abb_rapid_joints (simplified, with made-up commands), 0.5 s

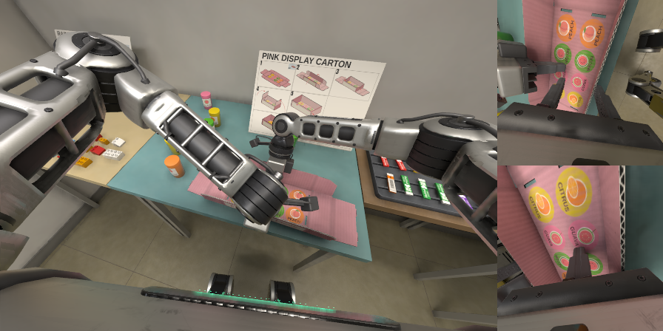R joints 75 17 -100 75 104 -81 -20, 390 -36 15, -42 10 -90, 88 -21 -43, 0. L joints 92 8 -114 127 54 -79 24, 305 -16 79, 39 -9 -92, -89 21 -40, 56. Torso joints 416. Base. Head 6 52. Camera 113 7 482, 61 6 -79, 10 -99 0
T_ROB_R: MoveAbsJ [75.0,16.6,-99.8,75.5,103.8,-80.9,-20.4], v10, fine, tool0;
T_ROB_R: g_MoveTo 0.0;
T_ROB_L: MoveAbsJ [92.0,7.7,-113.8,126.8,54.3,-78.6,23.8], v10, fine, tool0;
T_ROB_L: g_MoveTo 55.7;
Set_torso [416.0];
Set_base [0.0,0.0,0.0];
Set_head [5.9,52.1];

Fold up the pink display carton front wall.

T_ROB_R: MoveAbsJ [74.0,15.9,-100.0,73.8,103.9,-80.8,-21.6], v20, fine, tool0;
T_ROB_L: MoveAbsJ [87.6,5.0,-121.8,122.3,36.1,-79.9,29.6], v100, fine, tool0;
T_ROB_L: g_MoveTo 23.1;
